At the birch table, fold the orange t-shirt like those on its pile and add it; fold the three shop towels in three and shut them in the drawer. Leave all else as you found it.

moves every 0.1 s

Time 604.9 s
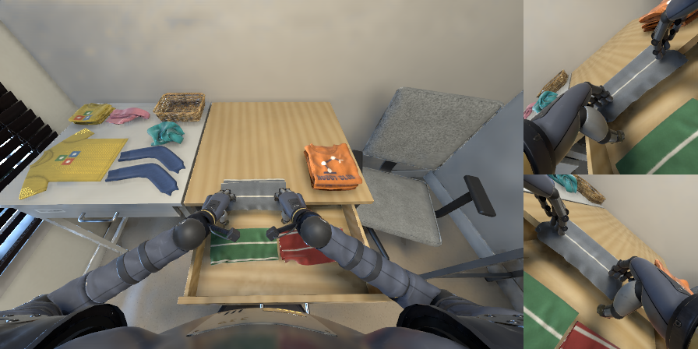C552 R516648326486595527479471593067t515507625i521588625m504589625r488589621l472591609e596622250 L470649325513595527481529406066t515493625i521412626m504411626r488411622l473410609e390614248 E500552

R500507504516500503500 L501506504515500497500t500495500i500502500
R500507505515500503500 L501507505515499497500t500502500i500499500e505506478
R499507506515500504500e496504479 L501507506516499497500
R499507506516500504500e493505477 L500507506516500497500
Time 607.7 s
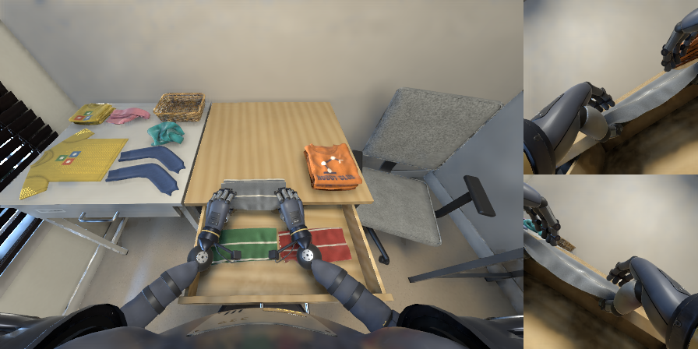C552 R515650336475557578487418556041t516518625i521574625m504574625r488575621l472577609e585628228 L471650336523557579489582444041t516482625i521426625m504426625r488425622l472423610e405625226 E500552

R501499498t498499500 L500498498t498501500
R500499498t498500500 Lt498500500
Rt499500500 L500500499
Rt500501500 Lt500499500
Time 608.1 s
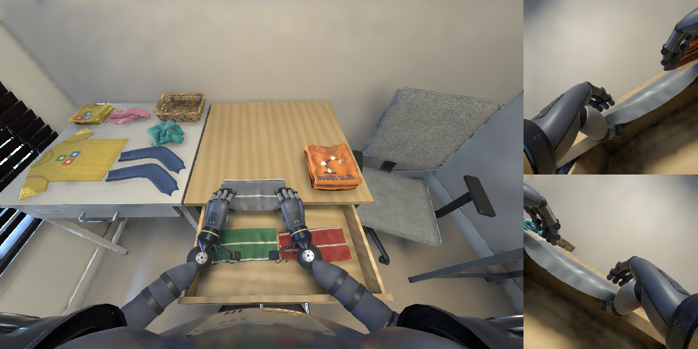C552 R515650336475557578487418556042t514518624i521575625m504575625r488575621l472578609e585628228 L471650335523557579489582444042t514482625i521425625m504425625r488424622l472423610e405625225 E500552

L500500500
hold
hold
R500499497500500501500t500505500i500495500m500495500r500495500l500495500 L500498497t501494500i500505500m500505500r500505500l500503500
R500498495 L500497495500499500500l500509500
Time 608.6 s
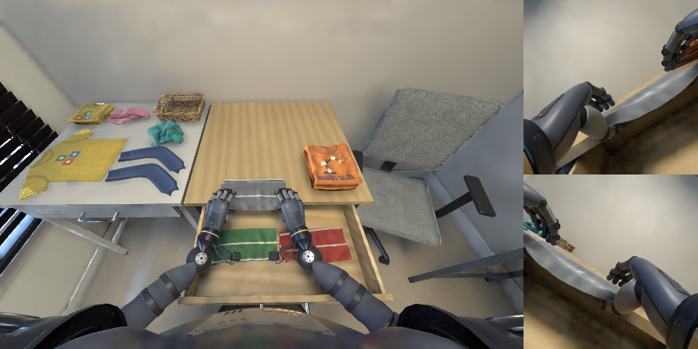C552 R515649335475557578488418556037t515521624i521572625m504572625r488573621l472575609e585628227 L471649334523557579489582444036t515479625i521428625m504428626r488427622l472425610e405625225 E500552

R500497494t500505500i500495500m500495500r500495500l500495500 L500497495t500494500i500505500m500506500r500506500l500505500
R501497495t500505500i500495500m500495500r500495500l500495500 L500497495t500495500i500505500m500505500r500506500l500504500
R501497496t500504500i500496500m500496500l500495500 L499497496t500496499i500502500m500501500r500507500l500504500
R500497497t500502500i500499500m500499500r500494500l500494500 L499497496t501490498i500505499m500503499r500506500l500506500
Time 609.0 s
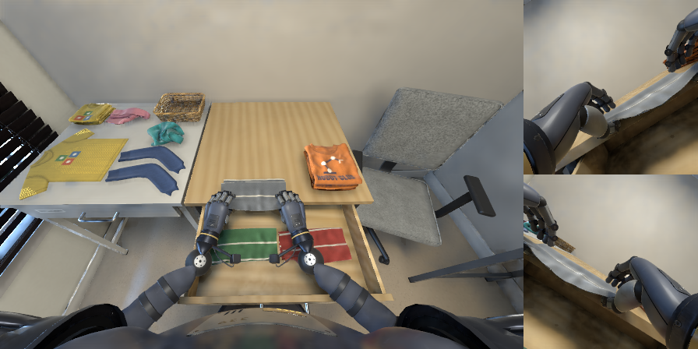C552 R515648333475557578488418556026t515526625i521567625m504567625r488567621l472569609e586627226 L471648332523557579489582444025t515472624i521433625m504432625r488435622l472432610e405624223 E500552

R500497497t501509498i500495499m500498499r500494500l501494500 L500497497t500497499i500502499m500502499r500505500
Rt500503500i500498500m500499500r500496500 L500498498t500493498i500504499m500503499l500503499
R500499499t501508498i500495499m500497499r500497500l500497500 Lt500501500i500499500m500500501
R500499500t500497501i500502501m500500501r500504500l500504500 Lt500496499i500502500m500501500l500501500
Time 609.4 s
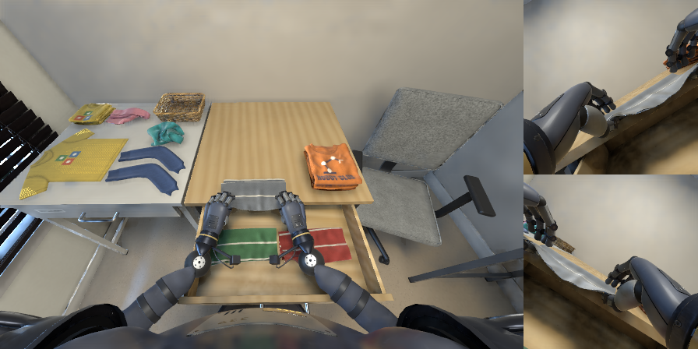C552 R515647332475557578488418556017t516532623i521563625m504565625r488562621l472563609e586627225 L471647332523557579489582444017t516467623i521436624m504434625r488438622l472436609e404624222 E500552

Ri500502500 Lt499506502i500498501m500499501r500496500l500496500
hold
Ri500501500
hold
Rt500502500m500498500l500499500 Lt500498500m500502500r500502500l500501500
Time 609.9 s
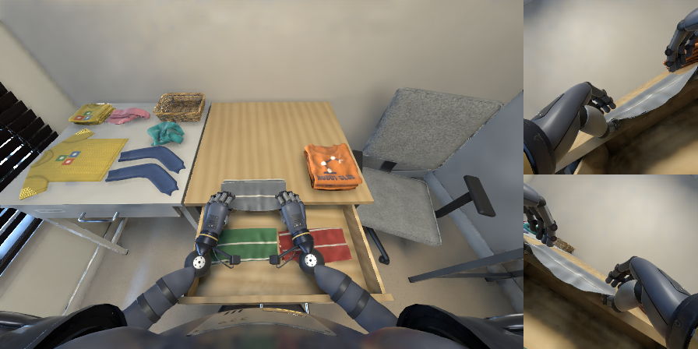C552 R515647332475557578488418556023t515528625i521566625m504566626r488566621l473568609e586627225 L471647332523557579489582444023t515472625i521434625m504434626r488434622l472432609e404624222 E500552

Rt500506500i500495500m500494500r500495500l500495500 Lt500493500i500505500m500506500r500506500l500505500
R500501500 L500502500500501501500
R501502501t500506500i500495500m500494500r500495500l500495500 Lt500494500i500505500m500506500r500506500l500505500
R501502501t500505500i500495500m500494500r500495500l500495500 L500502500t500495500i500505500m500506500r500506500l500505500
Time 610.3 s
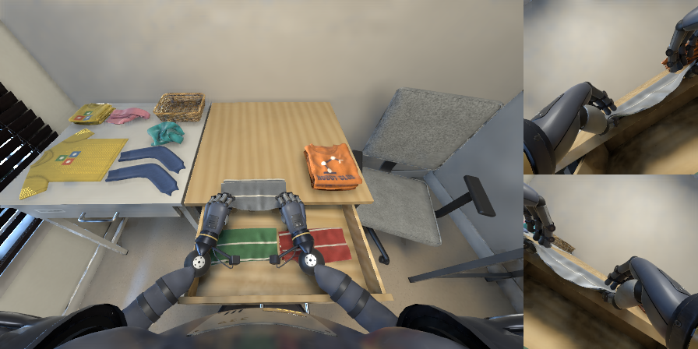C552 R515648332475557578488418556010t515535625i521561626m504559626r488561622l472562609e587627225 L471648332523557579488582444010t515465625i521440625m504441626r488441622l472438609e404624222 E500552

Rt500505500i500495500m500494500r500495500l500495500 Lt500495500i500505500m500506500r500506500l500505500
R500501499t500505500i500494500m500494500r500495500l500495500 Lt500495500i500505500m500506500r500506499l501505500
Rt500505500i500494500m500494500r500495500l500495500 Lt500494500i500505500m500506500r500506499l501505500
R500500499t500506500i500494500m500493499r500495500l500495500 L500500499t500494500i500505500m500506499r500506500l500505500
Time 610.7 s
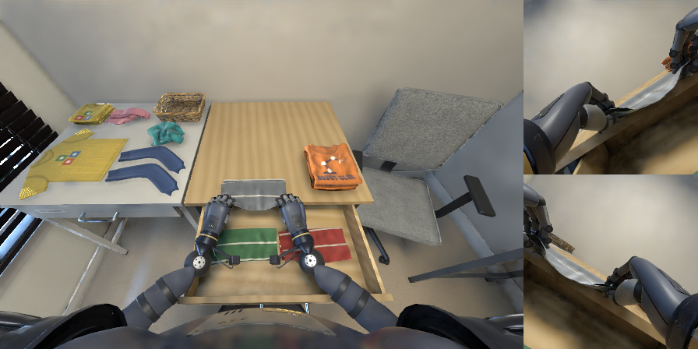C552 R515648332475557578488418556000t515538625i521555626m504553627r488554622l472556609e587627225 L471648332523557579488582444000t515461625i521445626m504447627r488449621l473445609e404624222 E500552

Rt500508499i500493499m500493499r500495500l500495500 Lt500493499i500506499m500507498l500505500
Rt500505499i500492498r500495500l500495500 Lt500496499i500508498m500507498r500503500l500505500
Rt500513496i499492497m501494497r500495500l500495500 Lt500497498l500504500
Rt501522492i498488495m501492495 Lt500489497i499505499m501504498
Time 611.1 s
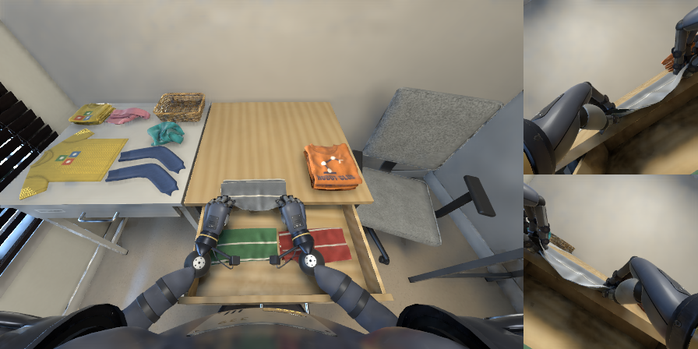C552 R515648332475557578488418556000t516538626i522553626m504551628r488548622l472550609e587627225 L471648332523557579488582444000t515463626i522448626m503450627r488453622l472450609e404624222 E500552

Rt502528489i498486494m501490494 Lt501480494i499508497m501505497
Rl501500500 Lt502473490i498511495m501507496
Rm501490495 Lt502473489i498513494m501509495
Lt502474490
hold
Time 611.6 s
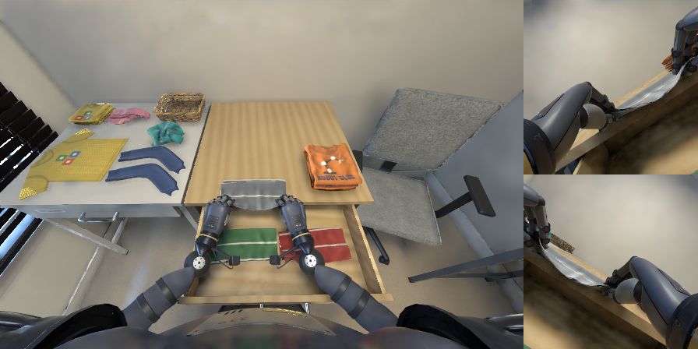C552 R515648332475557578488418556000t516539626i522553626m504550627r488547622l473549609e587627225 L471648332523557579488582444000t515460626i520446626m504449627r488453622l472451609e404624222 E500552

hold
R501496500498501499500 L499496500498500500500
R501492500496501498500e489503487 L499492501496500500500
R500488500494500498500e489503488 L500488501494499501500
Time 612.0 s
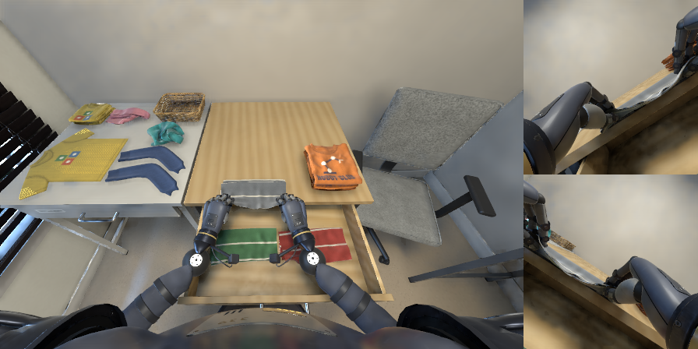C552 R516646332477561576487421560000t517539626i523553626m504550627r488547622l473549609e584628222 L471646332522561576488579440000t515460626i520446626m504448627r488453622l472451609e405624221 E500552

R500485501493500499500 L500485500493499501500
R499484501493500499500 L499484500493499501500
R498486501492499498500 L498485501492499502500
R497486500490499497500 L498486500490499503500
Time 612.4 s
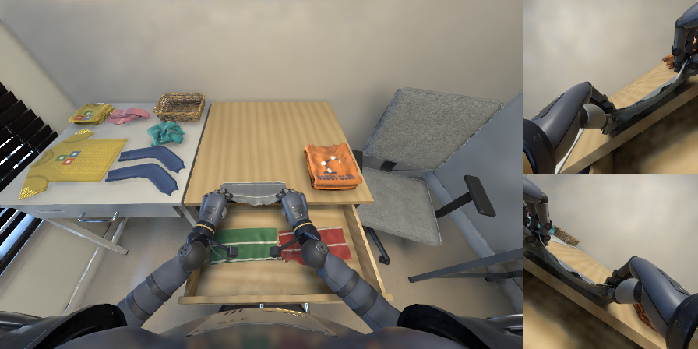C552 R515639332478570568484429568000t517540626i523553626m504550627r488547622l473549609e587627226 L470639332520570569487571431000t515460626i520446626m504448627r488453622l472451609e402623222 E500552

R497486499490499497500 L498486499490499503500
R497488498492499498500 L498488499492499502500
R498491498494499499500 L499492499494499501500
R499495499 L500495499
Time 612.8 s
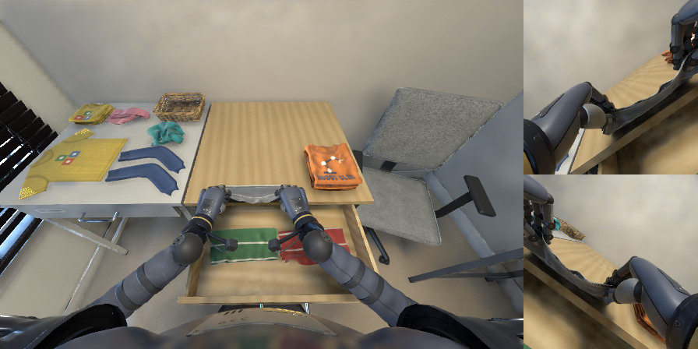C552 R514635331479578559481437575000t517540626i523553626m504550627r488547622l473549609e593625235 L469635331517578561487563424000t515459626i520446626m504448627r488453622l472451609e396620231 E500552

L500498499
hold
hold
hold
R500498499499500500500 L499498499499500501500
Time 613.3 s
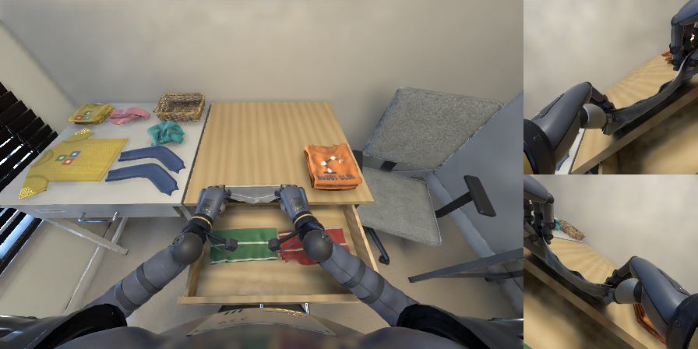C552 R514635331479578559482437576000t517540626i523553626m504550627r488547622l473549609e593625236 L469635331516578561486563423000t515459626i520446626m504448627r488453622l472451609e395620231 E500552

R499496496 L499496496498499501500
R498494494498499499500 L498494493498498501500
R497493492497499499500 L498494491498498501500
R496494490497499499500 L497495490498498502500
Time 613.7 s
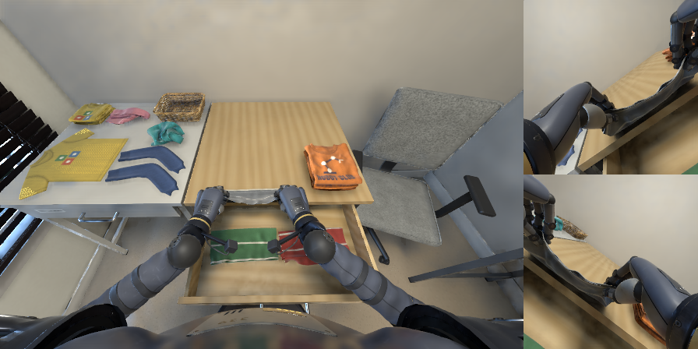C552 R513632328479580556480440578000t517540626i523553626m504550627r488547622l473549609e593625237 L468632327514580559487560421000t515459626i520446626m504448627r488453622l472451609e395619231 E500552

R496497489497499499500 L496497490497497502500
R496498489498498500500 L496498489497497501500
R496499489498498500500 L497499489498498501500
R496499489 L497499489499498501500
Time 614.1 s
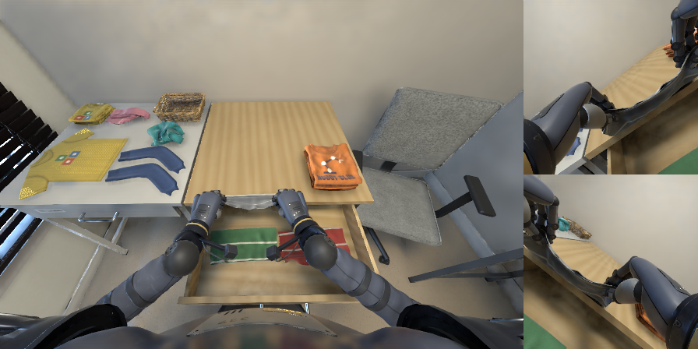C552 R511632323478582553478443579000t517540626i523553626m504550627r488547622l473549609e594625236 L466632322510582556489557419000t515459626i520446626m504448627r488453622l472451609e394618228 E500552

R495500489498498499500 L496501488499498501500
R495501488 L496501489498498501500
R496502489498498500500 L496501489498497501500
R496503490e503498498 L496503489498497501500
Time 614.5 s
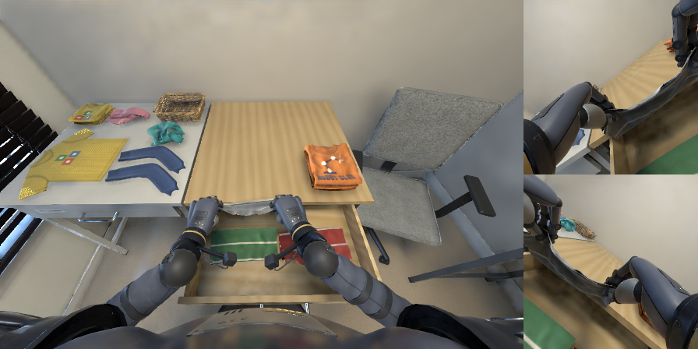C552 R509632318477584550475445580000t517540626i523553626m504550626r488547622l473549609e594625234 L464632317507584554492555417000t515459626i520446626m504448627r488453622l472451609e394618223 E500552

R496505491498499500500e502499499 L496505491498497501500
R495507494496498500500e499500501 L495508495497498501500
R495509499495498499500e498501506 L496509499495498501500
R496510504495499498500 L496510503494498501500
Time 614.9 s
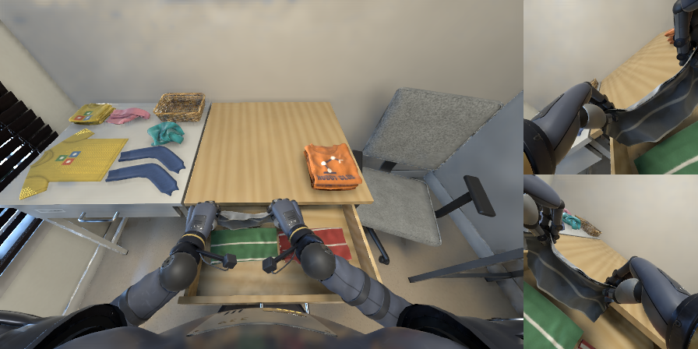C552 R507636316477586545473450582000t517540626i523553626m504550626r488547622l473549609e594625235 L462636315503587550494550413000t515459626i520446626m504448627r488453622l472451609e395617221 E500552

R496510506494499498500 L497510506494499501500
R497509508493499498500 L498509508494499500500
R499509509493499498500 L499508509493499500500
R500508510494500498500 L500508510493499501500
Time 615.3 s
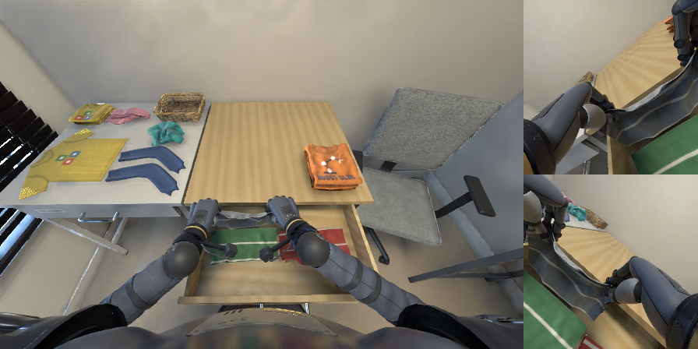C552 R506640319479591536470459587000t517540626i523553626m504550626r488547622l473549609e592625241 L461640319502591541495541409000t515459626i520446626m504448627r488453622l472451609e396619226 E500552

R500506510494500498500 L500506511493499501500
R500504508495500498500 L500504509494499500500
R500502506497500499500 L500502506
R500501503 L500501502499500500500
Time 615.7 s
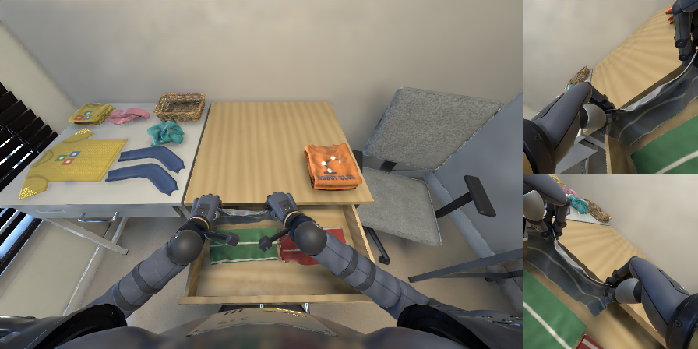C552 R506642322481594530470466589000t517540626i523553626m504550626r488547622l473549609e591625246 L462642322501594534496534406000t515459626i520446626m504448627r488453622l472451609e397621232 E500552

R500500501
L500500500
hold
hold
hold
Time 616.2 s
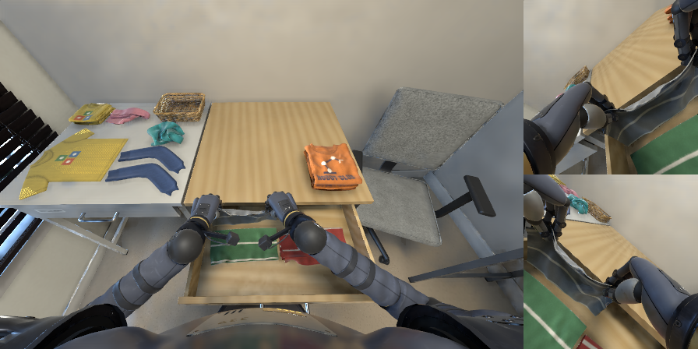C552 R506642323481594530470466589000t517540626i523553626m504550626r488547622l473549609e591625247 L462642322501594534496534406000t515459626i520446626m504448627r488453622l472451609e397621232 E500552

hold
R500502501499500500500 L500502502499500500500
R500504503498500500500 L500504504498500500500e499500507
R500507506497500499500 L500507505497499500500e500500508
R500509506496500499500 L500509506497499500500e501501507
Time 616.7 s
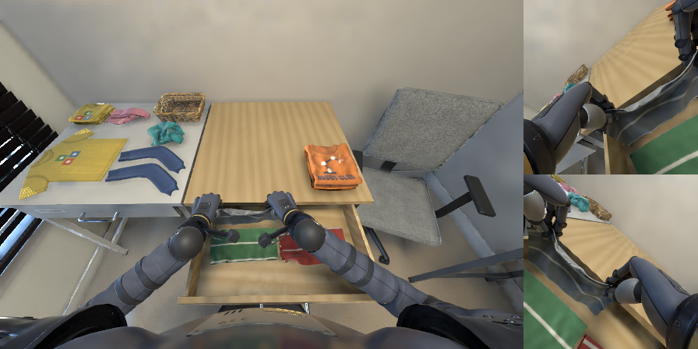C552 R506644324482594527470468590000t517540626i523553626m504550626r488547622l473549609e590625248 L461644323501595532496532405000t515459626i520446626m504448627r488453622l472451609e398621235 E500552

R499510504497500499500 L500511504497500500500e502501504
R500512501498500499500 L500511501497500500500
R500512498 L500511499
R500511497499500500500 L500511497499500500500
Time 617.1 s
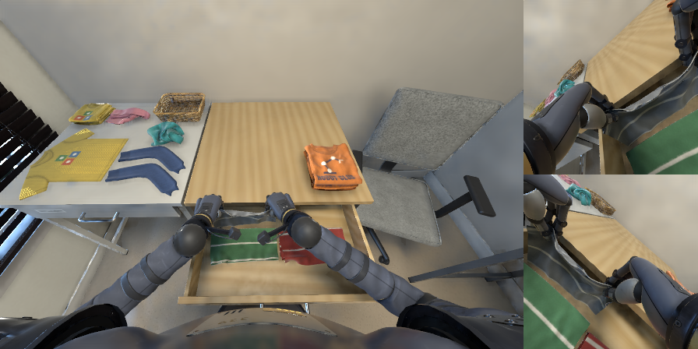C552 R506649324483596524469472591000t517540626i523553626m504550626r488547622l473549609e589626248 L461649324501596528497528404000t515459626i520446626m504448627r488453622l472451609e398622235 E500552

R500510495 L500510495
R500509493 L500509493
R500509492 L500509492
R500509491 L500508491
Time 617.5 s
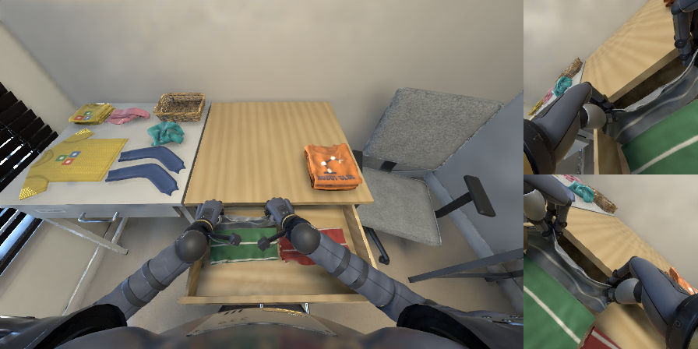C552 R506654322483596523469472591000t517540626i523553626m504550626r488547622l473549609e590626245 L461654321501596527497527404000t515459626i520446626m504448627r488453622l472451609e398622232 E500552

R500508491 L500507490501500500500
R501507490501500500500 L500507490
R501506490e504499490 L501507490501500500500
R500506489502500501500e504499491 L500506490502500500500
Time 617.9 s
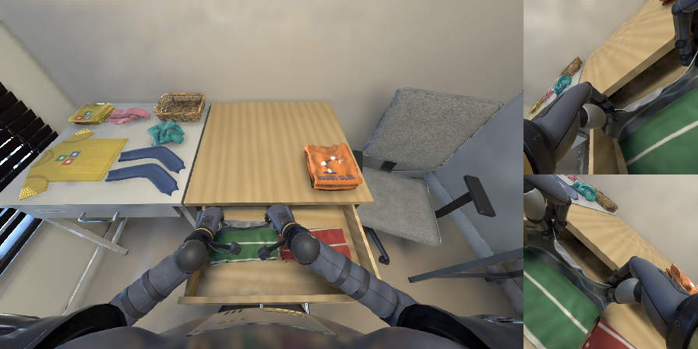C552 R506657317483595524469471591000t517540626i523553626m504550626r488547622l473549609e591626241 L462657317501596529496529404000t515459626i520446626m504448627r488453622l472451609e398621227 E500552

R500506490e503500489 L500506490
R500506490501500500500 L500506489502500500500
R500506490502500501500 L500506489502500500500
R500507489503500501500 L500507489502500500500
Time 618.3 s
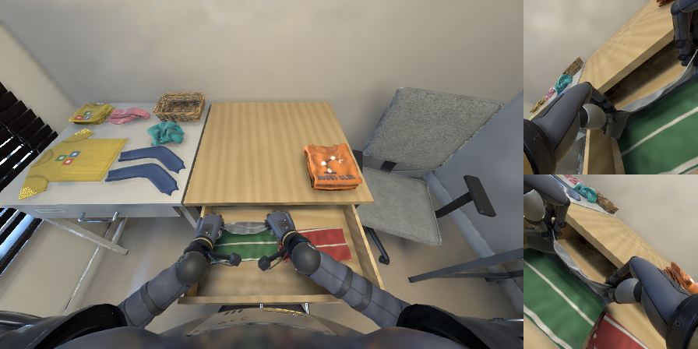C552 R506659313481595527470469590000t517540626i523553626m504550626r488547622l473549609e591626235 L462660312501595532497532405000t515459626i520446626m504448627r488453622l472451609e398620221 E500552

R501506489 L500507490503500500500
R500506489502500501500 L500507490503500500500
R500507490503500501500 L500506490502500500500
R500507490503500501500 L500506489502500500500
